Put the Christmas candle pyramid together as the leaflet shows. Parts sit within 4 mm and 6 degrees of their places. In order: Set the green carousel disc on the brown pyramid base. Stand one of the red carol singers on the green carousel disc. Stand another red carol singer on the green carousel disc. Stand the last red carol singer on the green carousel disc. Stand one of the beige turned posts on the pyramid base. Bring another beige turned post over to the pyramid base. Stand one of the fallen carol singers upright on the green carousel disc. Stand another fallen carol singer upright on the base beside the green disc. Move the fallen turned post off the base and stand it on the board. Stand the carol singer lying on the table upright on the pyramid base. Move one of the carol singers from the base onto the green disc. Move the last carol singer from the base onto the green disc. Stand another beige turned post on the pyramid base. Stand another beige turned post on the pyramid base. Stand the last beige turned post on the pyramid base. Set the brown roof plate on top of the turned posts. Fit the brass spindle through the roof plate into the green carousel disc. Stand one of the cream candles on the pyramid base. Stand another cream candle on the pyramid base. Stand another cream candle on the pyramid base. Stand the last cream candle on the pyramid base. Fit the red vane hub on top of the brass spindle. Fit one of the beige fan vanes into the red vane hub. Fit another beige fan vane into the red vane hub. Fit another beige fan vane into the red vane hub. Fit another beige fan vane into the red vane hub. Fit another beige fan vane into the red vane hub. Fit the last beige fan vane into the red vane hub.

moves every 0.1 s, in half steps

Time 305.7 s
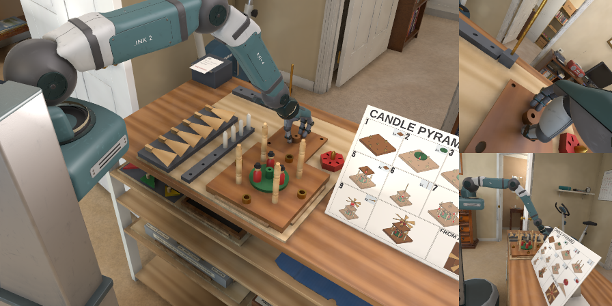C539 R552704518502600502580497560040t515519624i524575625m506575626e488582464

hold
Rt500505500i500494500m500494500
Rt500506500i500494500m500494500
Rt500506500i500494500m500494500
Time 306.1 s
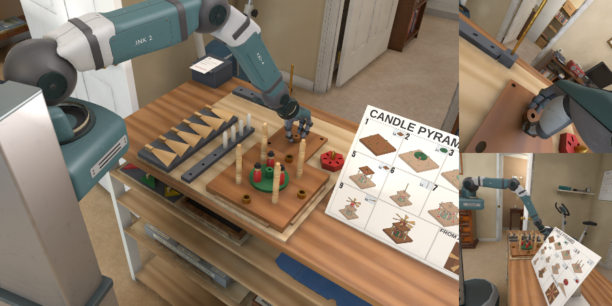C539 R552704518502600502580497560026t515526625i524566626m506566626e488582464

Rt500505500i500494500m500494500
Rt500499500i500494500m500494500
Rt500504499i499498499m500498499
Rt501510498i499497499m500497498
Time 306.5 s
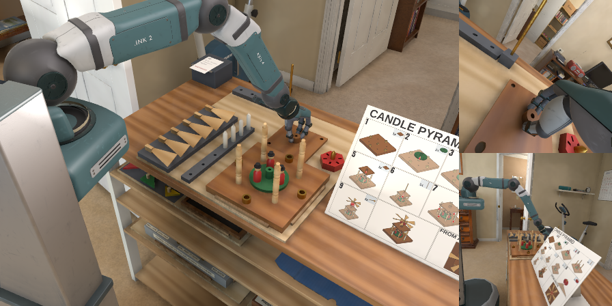C539 R552704518502600502580497560022t515526625i524563626m506563626e488582464

Rt501517495i499496498m500496497
Ri499494498
Rt501515496i499492498m500493498
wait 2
R499490499m500493497
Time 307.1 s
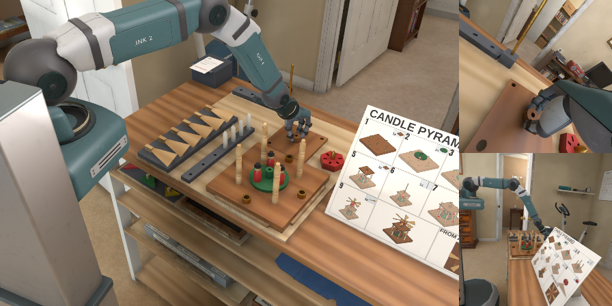C539 R552704518502600502580497560019t515529624i525563626m506563626e488582464

R499476499
R500450497
R497424494
R493402487499498499500
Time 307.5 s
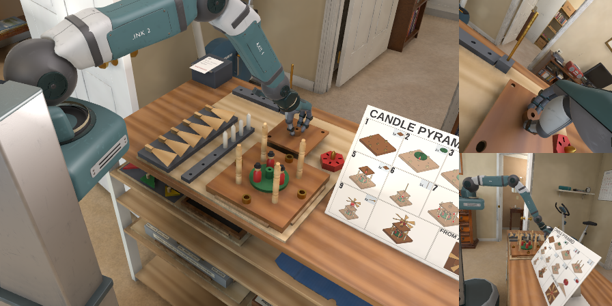C539 R552695518502600502580497560019t515529624i525563626m507563625e487573464

R487392479
R481392468497498497500
R473396458496496496500
R469402449496496496500
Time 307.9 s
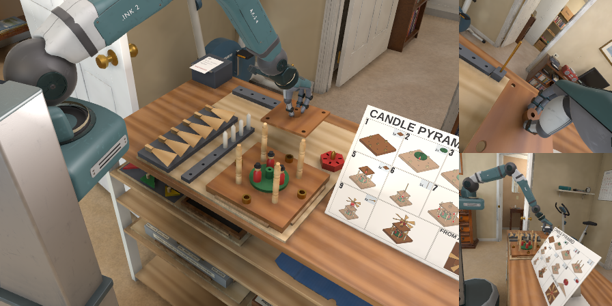C539 R548673512505600500578496562019t515529624i525563626m507563625e482552458

R463410440494496497500
R460422429494498497500
R455434419494498495500
R452450411494500495500
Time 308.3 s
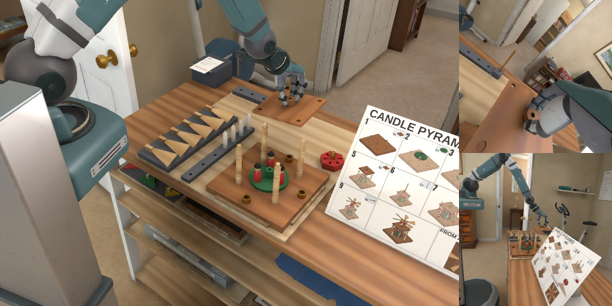C539 R540657498509600497577495564019t515529624i525563626m507563625e473534449

R449464405494502495500t502515496
R448482401494504497500
R449498402494504497500
R459520421494504497500
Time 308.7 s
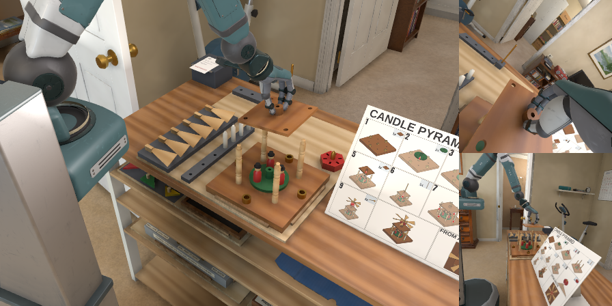C539 R529652478512599494578494562019t515529625i525563626m507563625e467524440

R471538443
R486542468497502500500
R497532486
R501518496
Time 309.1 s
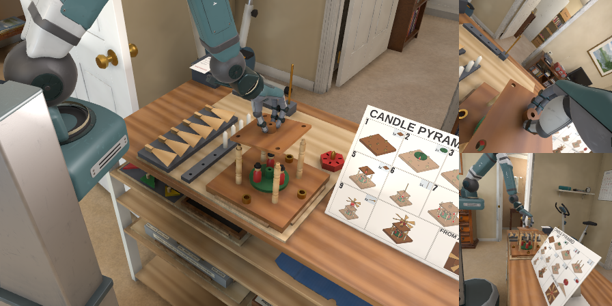C539 R526659471513599492579495561019t515529625i525563626m507563625e470526439

hold
hold
hold
R500500500
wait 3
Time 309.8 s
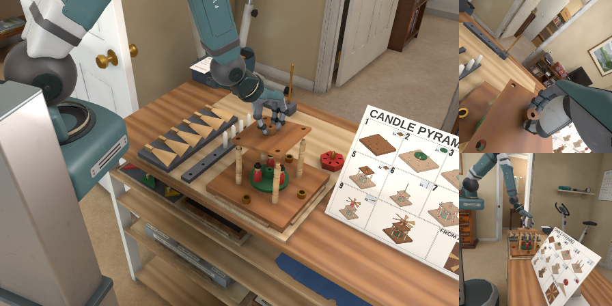C539 R526661471513599492579495561019t515529625i525563626m507563625e471527440

R500506500500500497500
R500512500501500496500
R500514500
R500510500
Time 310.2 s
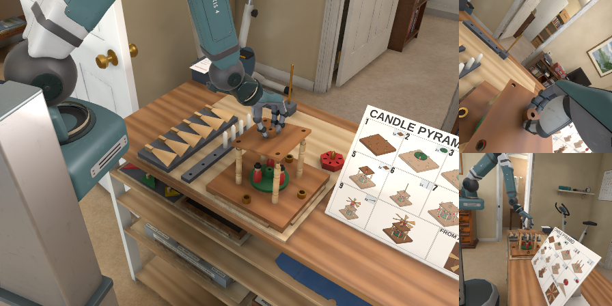C539 R526663471514599492579493561019t515529625i525563626m507563625e472529441

R501506499
R500506500
hold
R500502500t503515496
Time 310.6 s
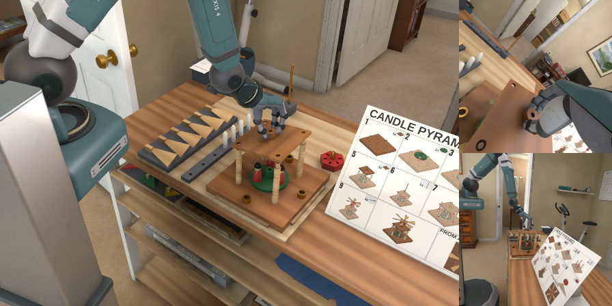C539 R526664471514599492579493561019t515529625i525563626m507563625e473530441

hold
hold
hold
hold
hold
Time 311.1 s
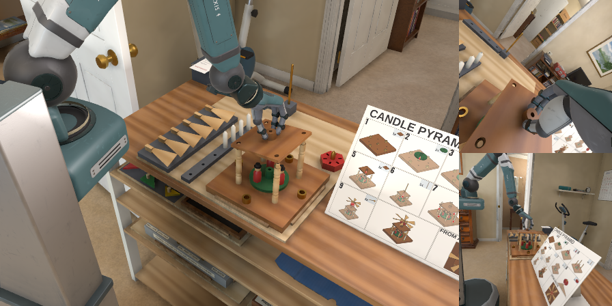C539 R526664470514599492579493561019t516528625i525563626m507562625e474530441

R499500501497496497500
R499502501497494494500
R499504501
R500506500
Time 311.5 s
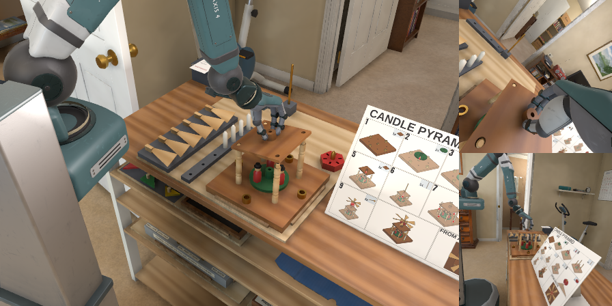C539 R526665471517598492577492563019t516528625i525563626m507562625e474530441

R501506499
R501506499
R500504500t501515496i498492497m499495498
hold
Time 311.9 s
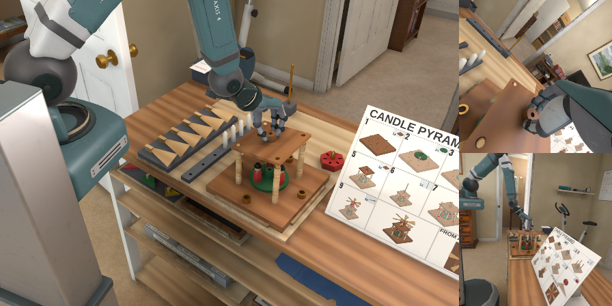C539 R526666471517598492577492563019t516529625i524563626m506562625e475531442

hold
hold
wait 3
R501500499497498500500t500514496
R503502497
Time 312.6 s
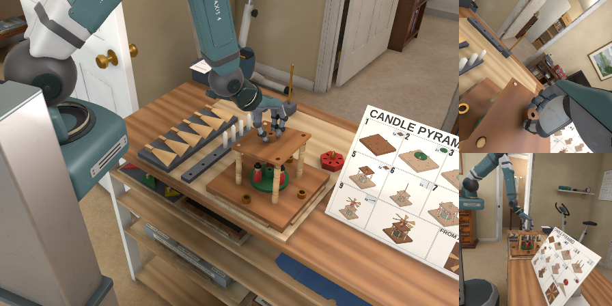C539 R526666470517598491576493564019t516529625i524564625m506562625e475531442

R503506497
R501508499
R501506499
R501504499
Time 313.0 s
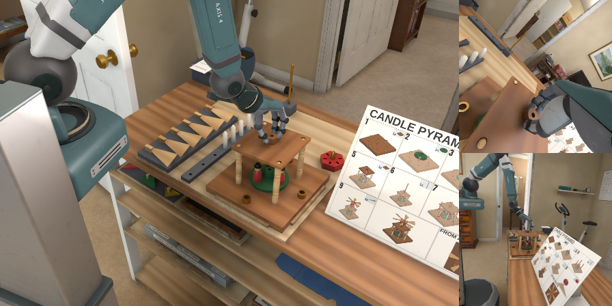C539 R527668470517598490576493564019t515529624i524563625m506563625e476533442

R501504499
R501506499
hold
hold
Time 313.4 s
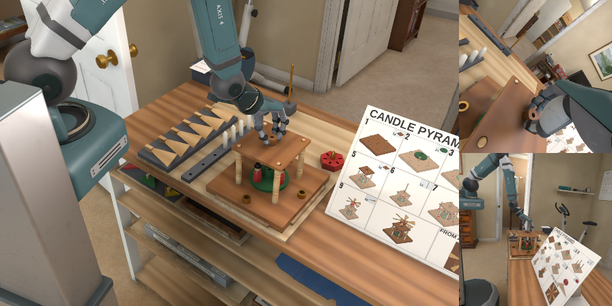C539 R527668470517598490577493564019t515529624i524564625m506563625e477533442

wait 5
R500502500t500507498i499496499m500497499
Rt500499500i500499500m500499500
Rt500498500i500502500m500502500
Rt500496500i500504500m500505500
Rt500493500i500509500m500510500
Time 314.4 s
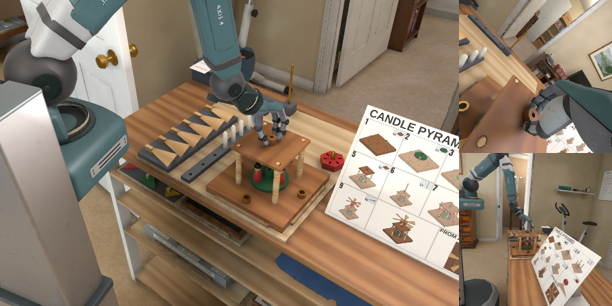C539 R527669470517598490576493564024t515526624i524566625m506565626e477533442

hold
Rt500497500i500504500
Rm501501500
hold
hold
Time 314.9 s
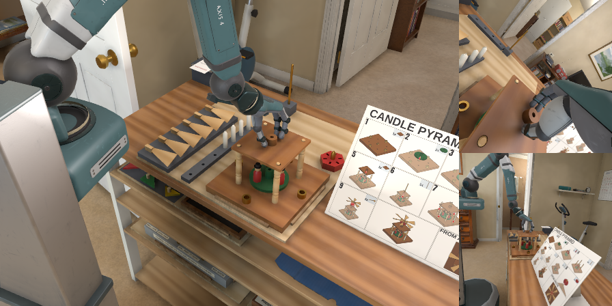C539 R527669470517598490576493564036t515521624i524572625m507572626e477533442

hold
hold
R500474500
R500454500
R499460499
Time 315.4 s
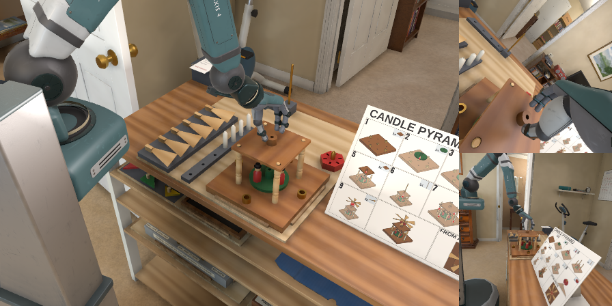C539 R527663470517598491576493564036t515521624i524572625m507572626e474530441

hold
hold
hold
hold
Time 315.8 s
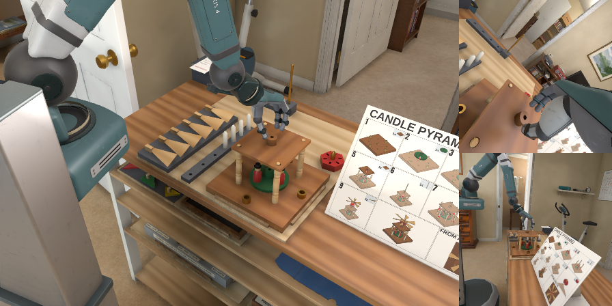C539 R527662470517598490576493564036t515521624i524572625m507572626e472528440

Rt500497501i499505501m499496498
Rt500487502i497516502m498483486
Rt500475501i495523501m499473469
Rt501472498i495526498m500476460
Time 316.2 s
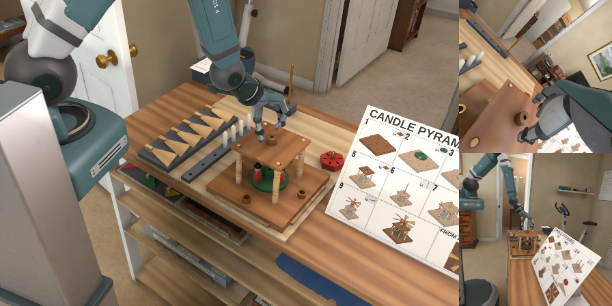C539 R527662470517598490576493564052t515504626i521592627m505549604e472528440

Rt501479496i494518496m501488467
hold
Rt500495499m501499492
Rm501500495
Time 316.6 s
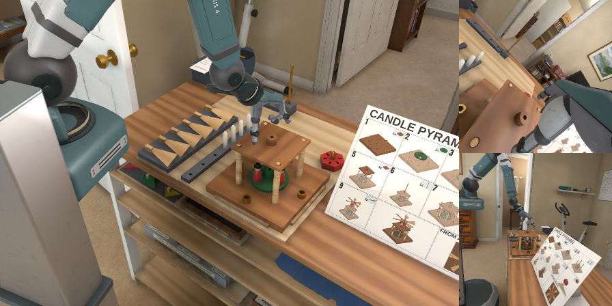C539 R527662470517598490576493564071t515488623i516605624m506542577e472528440

Rm500501496
hold
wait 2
R505496513t500512502i500488502
R509494531501498501500t500517500i500482497
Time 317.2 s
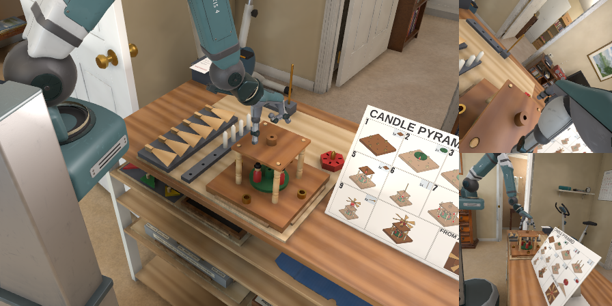C539 R527662471517598491576493564068t515490623i516603624m506544574e472528440

R517488557503494503500t500516498i500484496
R522484579503492503500t500511493i500486486
R525480595504492504500t500511486i500489486
R527480602504492504500t501510485i501490488
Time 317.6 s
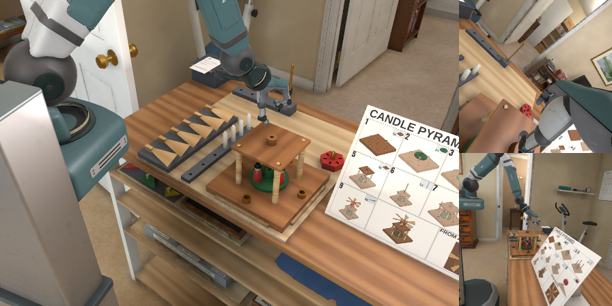C539 R531659485515599493573493568037t516510618i516579613m506544574e471530445

R527482605504492504500t501511489i501491495
R527486605506494503500t501512495i501491499
R527488605506494503500i501495500
R527490605506494503500t501509499i501495500
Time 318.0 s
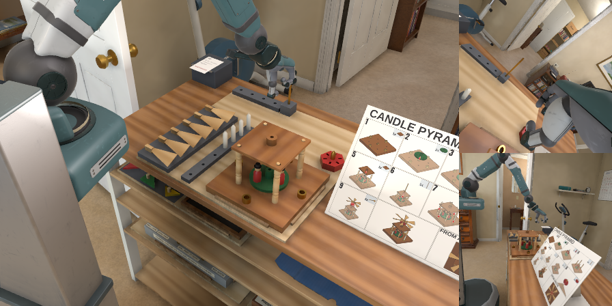C539 R537656507512599497570493571018t517523607i517569608m506544574e471535453

R527492605504496504500t499498499i500499499
R526494607504496504500t499497499i500497499m500500498
R526498607506496503500t500499500i500497500m501500500
R527502605506498503500t501502500m500500501
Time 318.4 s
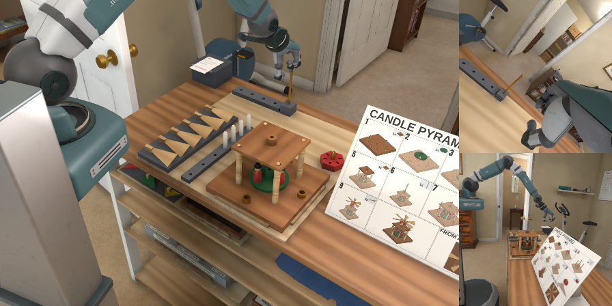C539 R543655528509600500568494573017t516523606i517566607m506544573e473544461

R526506604506498503500t501504500
R529508604506498503500t500502500
R527514602504498504500t500503499i500497499m500500499
R527522600504500504500t500502500i500500501m501500500
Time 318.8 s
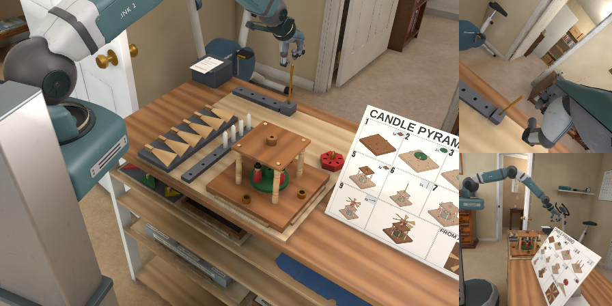C539 R549656550506600503567494574012t517527606i518565608m506543574e476561470

R522538581i500498499m500500499
R516550559504500501500i500501500m500500501
R507554531
R502552510
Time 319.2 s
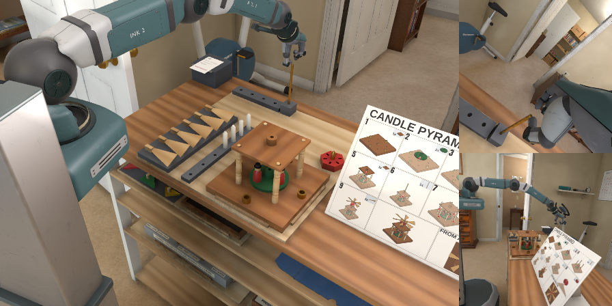C539 R552665563504600504567494574010t517528606i518564607m506543574e477583476

R501542501
R500534500
R500520500
R500508500
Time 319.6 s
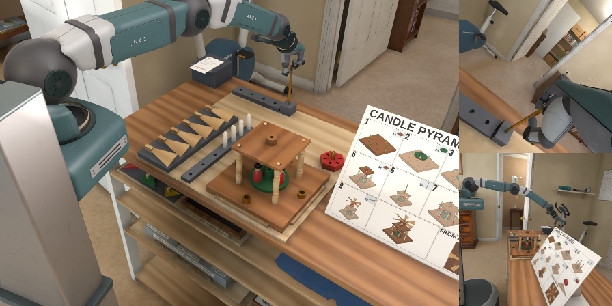C539 R552673563504600505567493574011t517528606i518565607m506543575e478589476

hold
hold
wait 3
Rt500505500i500495500
R500502500
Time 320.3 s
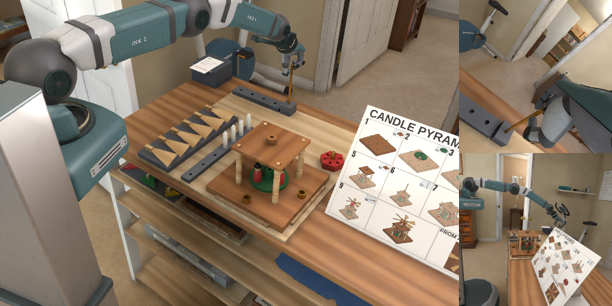C539 R552673563505600505567493573008t517530606i518563608m506543575e478589476

hold
Ri501495500
Rt500502500i500495500
Rt500498500
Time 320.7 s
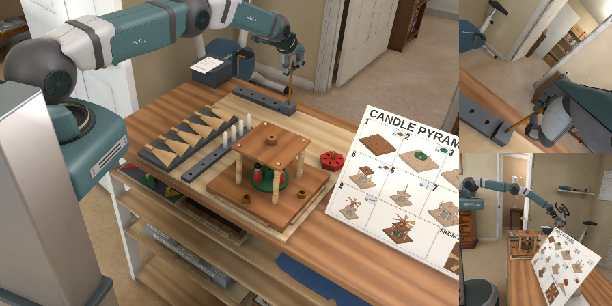C539 R552673563505600505567493573001t517534606i518557608m506543575e478590476

Rt500496500i500495500
Ri500495500
Ri501495500
Rt500503500i500499499m500500499
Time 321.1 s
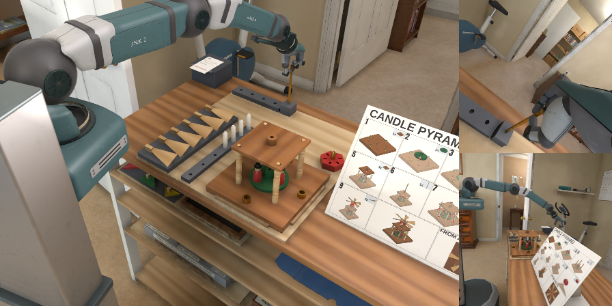C539 R552673563505600505567493573002t517530606i519552608m506543575e478590476

Rt500504500i500498499
Rt500505500i500499500
Rt500500499i500498499
Rt501501498i501496497m500500498
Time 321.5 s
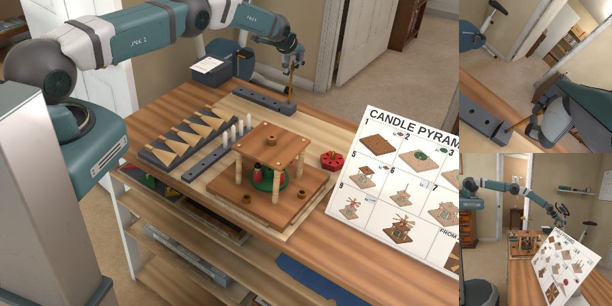C539 R552673563505600505567493573000t517533606i519552608m506543574e478590476

Rt501503498i501494497m500500497
Ri501495497m500500497
Rt500504498m500500497
Ri501494497m500500497
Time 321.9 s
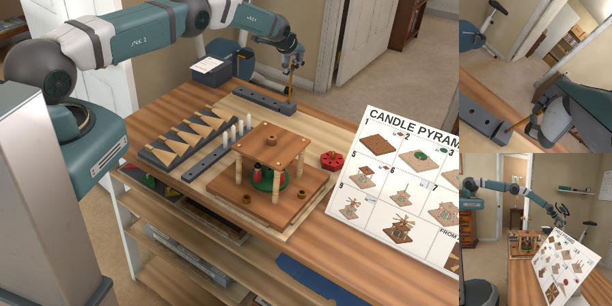C539 R552673563505600505567493573000t518534606i519552608m507544570e478590476

Rm500500497
Rm500500497
hold
Rm500500497
hold
Rm500500497
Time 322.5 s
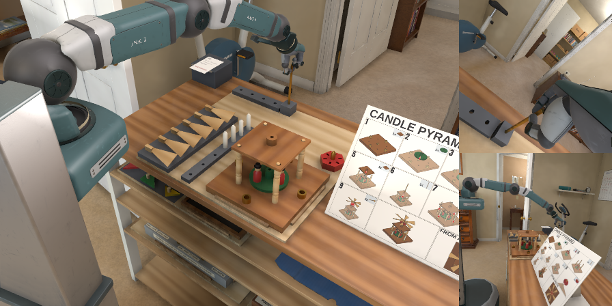C539 R552673563505600505567493573000t518534607i519552608m507544566e478590476

hold
hold
Rt499503498m500501499
hold
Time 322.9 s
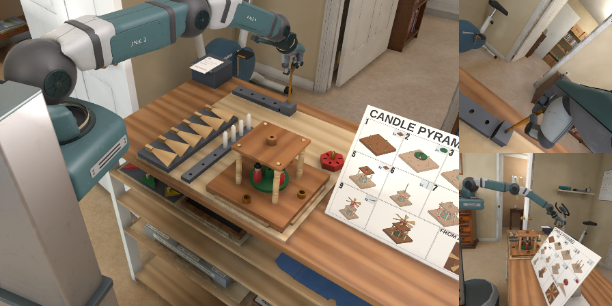C539 R552673563505600505567493573000t518534607i519552608m507544563e478590476

hold
hold
R500484500
R500464500
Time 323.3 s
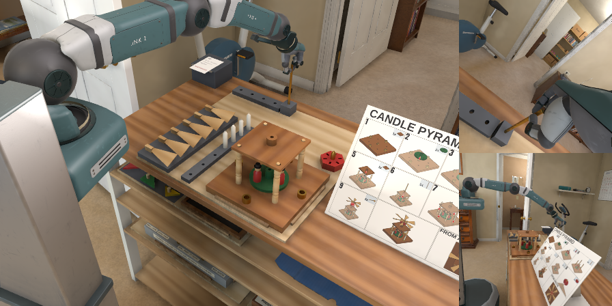C539 R552671563504600505567493573000t518534607i519552609m507545563e478589476

R501436501
R500420497
R497416480
R492424459500502500500
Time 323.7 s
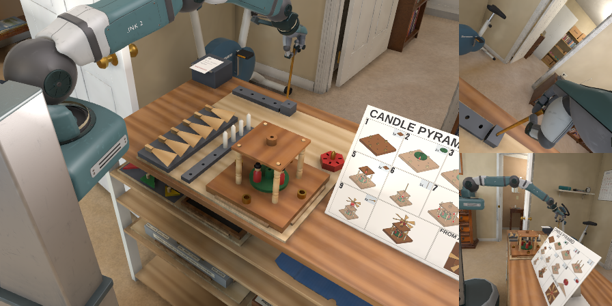C539 R552656560505600505568493573000t518534607i519552609m507545563e477575475

R484430435500504500500
R481434419500506500500
R480440407499506499500
R480444404499506499500
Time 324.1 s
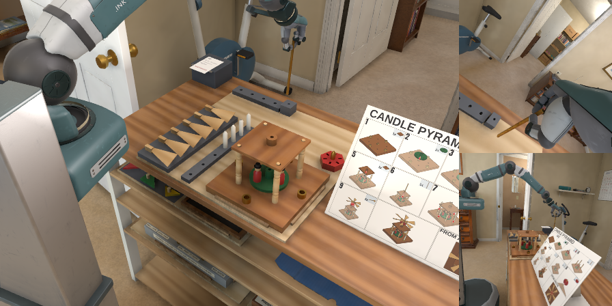C539 R548643544507600505570492571000t518534607i519552609m507545563e473550466

R479448403499508501500
R480448402499508501500
R479450400497508500500i501493495
R480450399499510499500
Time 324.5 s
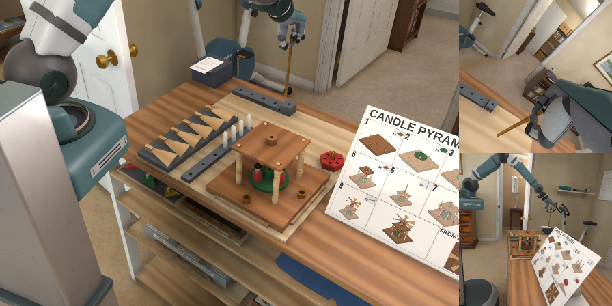C539 R543632524507600505574491566000t518534607i519552609m507545563e467532454

R479454400500510500500
R480458399499510501500
R479462397497512500500
R478468395497512500500
